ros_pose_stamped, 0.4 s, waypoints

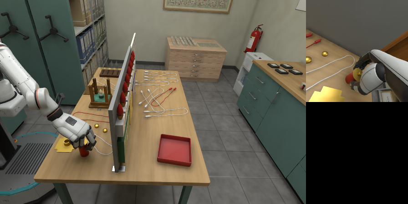R 700 -392 68, -2 1 -100, 98 -21 -2, 41, tips 21 36 177, 33 98 178, 8 99 178, -14 61 79, -31 59 72. Base. Camera 993 -990 753, 5 82 -57, 100 -2 6
pose: {position: {x: 0.6999, y: -0.3919, z: 0.0681}, orientation: {x: -0.776, y: -0.630, z: 0.005, w: 0.009}}
gripper: {position: 0.0410}
thumb: {thumb_x: 0.0211, thumb_y: 0.0360, thumb_z: 0.1766}
index: {index_x: 0.0335, index_y: 0.0981, index_z: 0.1778}
middle: {middle_x: 0.0084, middle_y: 0.0986, middle_z: 0.1780}
ring: {ring_x: -0.0141, ring_y: 0.0607, ring_z: 0.0795}
little: {little_x: -0.0311, little_y: 0.0592, little_z: 0.0720}
base: {forward: 0.0000, left: 0.0000, turn_left: 0.000}

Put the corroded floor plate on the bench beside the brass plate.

pose: {position: {x: 0.7000, y: -0.3919, z: 0.0680}, orientation: {x: -0.776, y: -0.630, z: 0.005, w: 0.009}}
gripper: {position: 0.0642}
thumb: {thumb_x: 0.0211, thumb_y: 0.0234, thumb_z: 0.1766}
index: {index_x: 0.0335, index_y: 0.1087, index_z: 0.1778}
middle: {middle_x: 0.0084, middle_y: 0.1093, middle_z: 0.1780}
ring: {ring_x: -0.0140, ring_y: 0.0582, ring_z: 0.0897}
little: {little_x: -0.0304, little_y: 0.0560, little_z: 0.0813}
base: {forward: 0.0001, left: 0.0001, turn_left: 0.000}
